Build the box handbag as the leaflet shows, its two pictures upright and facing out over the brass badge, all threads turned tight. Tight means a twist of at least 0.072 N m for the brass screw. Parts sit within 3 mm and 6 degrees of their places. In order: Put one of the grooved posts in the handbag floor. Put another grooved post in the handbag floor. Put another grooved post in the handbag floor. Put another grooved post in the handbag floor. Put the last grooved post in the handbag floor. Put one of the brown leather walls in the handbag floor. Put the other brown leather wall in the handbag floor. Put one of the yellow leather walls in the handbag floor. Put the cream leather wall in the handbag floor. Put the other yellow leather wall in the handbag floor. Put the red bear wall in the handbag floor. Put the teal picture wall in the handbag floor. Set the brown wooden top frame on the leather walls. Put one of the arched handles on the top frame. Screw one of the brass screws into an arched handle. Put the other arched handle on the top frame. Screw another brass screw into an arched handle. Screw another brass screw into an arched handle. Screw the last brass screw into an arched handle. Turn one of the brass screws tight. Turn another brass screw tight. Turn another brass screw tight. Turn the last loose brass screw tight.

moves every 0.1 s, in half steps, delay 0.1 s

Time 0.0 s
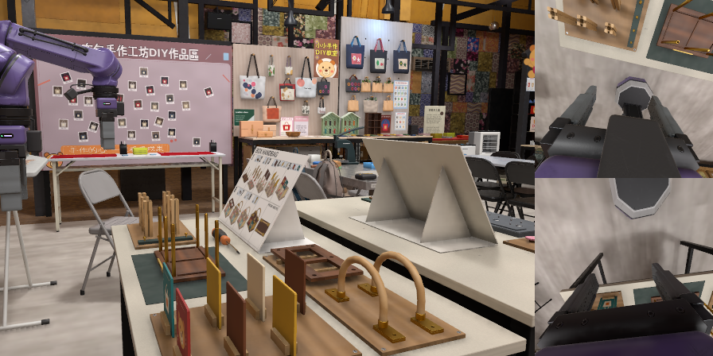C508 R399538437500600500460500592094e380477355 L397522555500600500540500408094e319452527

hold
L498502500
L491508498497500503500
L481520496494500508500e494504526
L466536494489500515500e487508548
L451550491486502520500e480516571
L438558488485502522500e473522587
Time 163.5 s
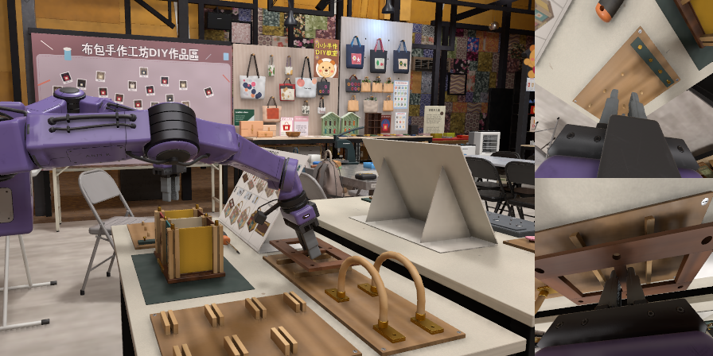C508 R534580512535593513465500594015e464505442 L432565588500600500444500417022e351491604

R445378503500500500500e494422456
R437374505e488422458
R421384505
R405398506
R384426507
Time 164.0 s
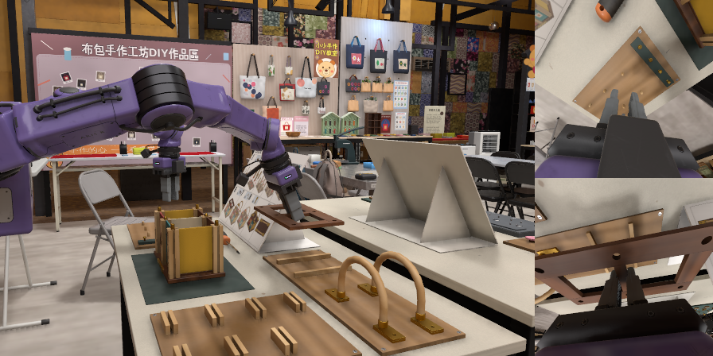C508 R521557513536592514465500593015e462490433 L432565588500600500444500417022e351491604

R372452508
R362480508e477448475
R358498509e480458484
R356508508e480462494
R356512508e478462503
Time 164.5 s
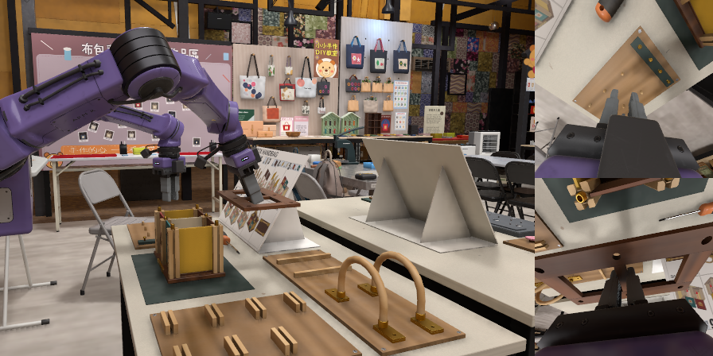C508 R495551515536592513465500594015e457479429 L432564588500600500444500417022e351491604

R356514508e476462512
R358514509e476462520
R366514507e475464525
R378514507e476468528
R399516506
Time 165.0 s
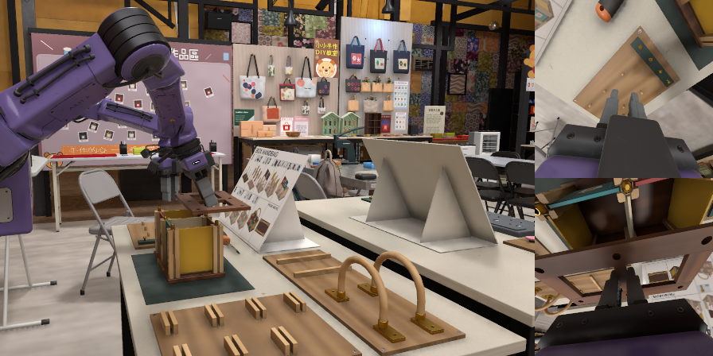C508 R468554517536592513465500594015e452471432 L432564588500600500444500417022e351491604

R421518505
R450520504
R472520503
R490514500
hold
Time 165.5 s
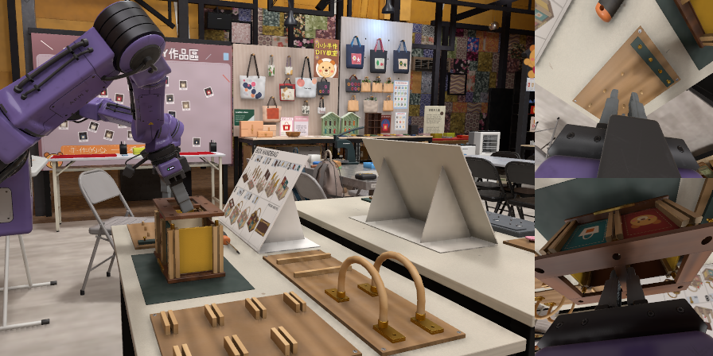C508 R457558518535593513465500594015e450469437 L432564588500600500444500417022e351491604

hold
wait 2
R500502500
R502506500500498500500
R502510500
R502512500499498502500
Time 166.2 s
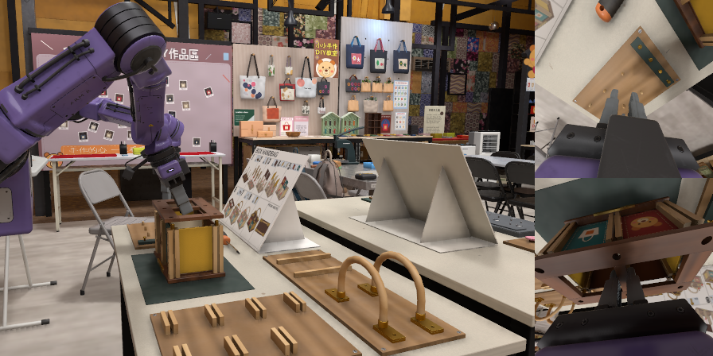C508 R457559518535593513464500593015e451469437 L432564588500600500444500417022e351491604

R502514500
R500514500
R500514500
R500514500
R500514500
